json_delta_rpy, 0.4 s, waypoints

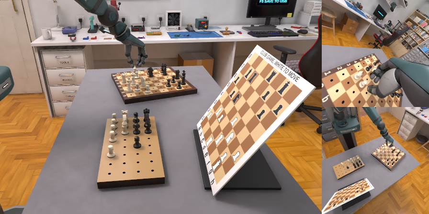R 556 383 939, 0 0 -100, 81 59 0, 16, tips 15 31 124, 24 62 125, 7 62 125. Camera 675 -660 1274, -1 89 -46, 100 1 0

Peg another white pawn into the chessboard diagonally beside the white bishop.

{"arm": {"position": {"x": -4.3, "y": -92.5, "z": 31.2}, "rotation": {"roll": -0.2, "pitch": 0.2, "yaw": -7.4}, "grip": 0.09, "thumb": {"thumb_x": 0.5, "thumb_y": 5.8, "thumb_z": -0.8}, "index": {"index_x": -0.5, "index_y": -2.0, "index_z": 0.0}, "middle": {"middle_x": 0.0, "middle_y": -3.2, "middle_z": -0.8}}}
